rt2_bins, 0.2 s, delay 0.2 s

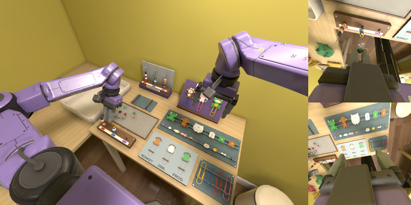R 487 39 287, 0 0 -100, 0 -100 0, 94. L 319 415 148, -42 -1 -91, 2 -100 0, 16. Base. Camera 117 42 654, 57 36 -74, 53 -85 0

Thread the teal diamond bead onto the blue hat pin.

0 128 128 128 128 128 128 0 128 128 115 128 128 128 223 128 128 128
